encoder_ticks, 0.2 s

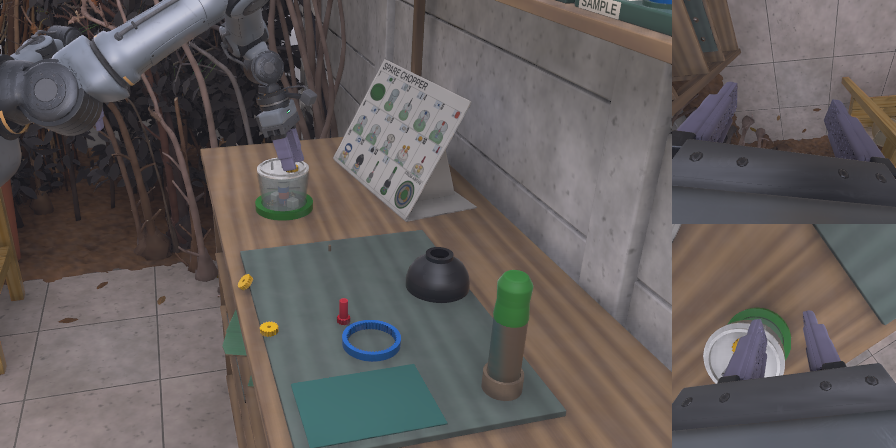R joints -29 126 5 102 -66 13 42, 403 -574 153, -7 -27 -96, -97 26 -1, 41. L joints 63 -20 -10 40 -1 -106 23, 666 -11 140, 0 0 -100, 0 100 0, 94. Torso joints 734. Base. Camera -1030 -706 716, 89 2 -45, 3 -100 0
1716,3483,2104,3206,1292,2193,2527,41,2769,1818,1940,2508,2039,847,2310,94,734,0,0,2048

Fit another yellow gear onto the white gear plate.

1744,3481,2062,3285,1292,2099,2507,41,2769,1819,1939,2508,2039,847,2310,94,734,0,0,2048
